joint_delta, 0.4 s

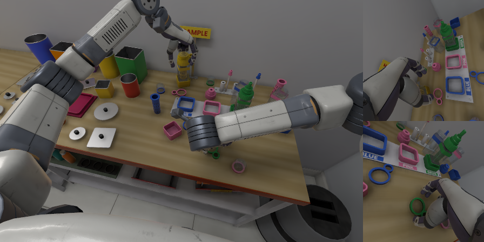R joints 90 12 -109 118 56 -101 139, 432 -22 29, 0 0 -100, 86 -51 0, 59, tips 15 10 124, 24 84 126, 6 84 126, -10 40 66, -21 39 60. L joints 76 33 -54 76 85 -79 -23, 650 139 194, 1 0 -100, -50 87 0, 54, tips 15 -12 124, 23 -81 125, 7 -81 125, -10 -40 66, -21 -39 60. Torso joints 646. Base. Camera 123 17 531, 60 14 -78, 23 -97 0

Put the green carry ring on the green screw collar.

R485497486492479511500489t500506500i500496500m500495500r500500500l500501500 L500500500500500500500499t500500500m500499500r500500499l501500499
